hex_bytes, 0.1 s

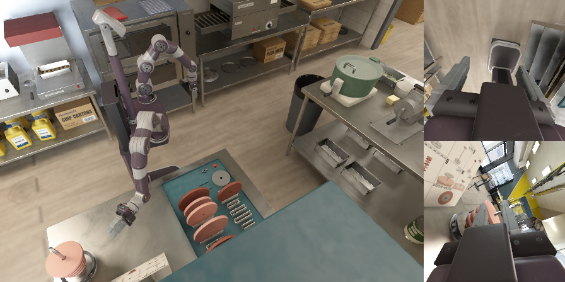R -465 1150 461, -47 -5 -88, -20 -97 16, 30. L -141 1169 1528, 0 100 0, 33 0 -94, 94. Base. Camera 1398, 0 75 67, 100 0 0

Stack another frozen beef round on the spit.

8A08007A18208C5872AE5800800800800800800000800800800
